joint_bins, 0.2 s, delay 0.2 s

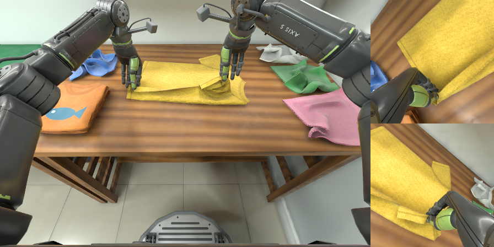R joints 96 28 -80 79 -101 94 -125, 554 -132 80, -34 3 -94, 93 -10 -34, 0, tips 15 41 125, 22 52 126, 6 51 126, -13 47 121, -28 49 109. L joints 88 22 -72 53 78 -103 24, 564 183 33, -61 6 -79, -78 8 62, 0, tips 16 -40 125, 22 -52 126, 4 -49 124, -12 -48 122, -27 -49 110. Torso joints 218. Base. Head 0 52. Camera 99 0 400, 62 0 -78, 0 -100 0

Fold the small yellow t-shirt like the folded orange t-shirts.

124 118 126 103 128 124 113 0 128 128 128 128 128 128 128 128 128 128 128 128 128 128 128 128 128 128 128 128 128 128 0 128 128 128 128 128 128 128 128 128 128 128 128 128 128 128 128 128 128 128 128 128
